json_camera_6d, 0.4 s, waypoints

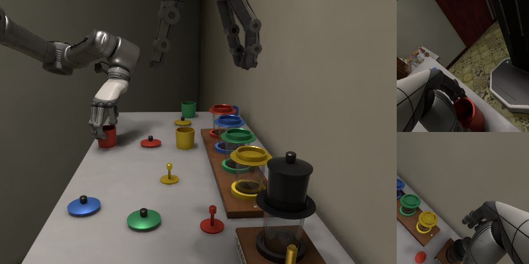R 3 -100 442, -2 95 32, 96 -8 28, 104, tips 9 -10 133, 25 112 135, 7 113 135, -11 113 131. L -261 -3 923, -2 95 32, 22 -31 93, 47, tips 13 -18 134, 26 -81 135, 7 -82 135, -11 -46 60. Camera 344, 2 -95 -32
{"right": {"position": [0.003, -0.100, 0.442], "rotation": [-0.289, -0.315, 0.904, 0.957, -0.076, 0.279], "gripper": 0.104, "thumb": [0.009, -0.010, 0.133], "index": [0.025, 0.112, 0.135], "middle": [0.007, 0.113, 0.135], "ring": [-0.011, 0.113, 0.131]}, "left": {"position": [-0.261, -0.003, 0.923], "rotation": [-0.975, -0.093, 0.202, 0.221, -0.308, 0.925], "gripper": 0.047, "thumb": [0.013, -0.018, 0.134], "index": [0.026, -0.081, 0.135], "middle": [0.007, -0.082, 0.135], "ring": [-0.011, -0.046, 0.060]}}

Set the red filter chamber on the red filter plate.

{"right": {"position": [0.003, -0.100, 0.442], "rotation": [-0.289, -0.315, 0.904, 0.957, -0.076, 0.279], "gripper": 0.104, "thumb": [0.009, -0.010, 0.133], "index": [0.025, 0.112, 0.135], "middle": [0.007, 0.113, 0.135], "ring": [-0.011, 0.113, 0.131]}, "left": {"position": [-0.232, -0.033, 0.917], "rotation": [-0.987, -0.073, 0.140, 0.156, -0.312, 0.937], "gripper": 0.033, "thumb": [0.014, -0.031, 0.132], "index": [0.025, -0.075, 0.134], "middle": [0.007, -0.075, 0.133], "ring": [-0.011, -0.046, 0.060]}}
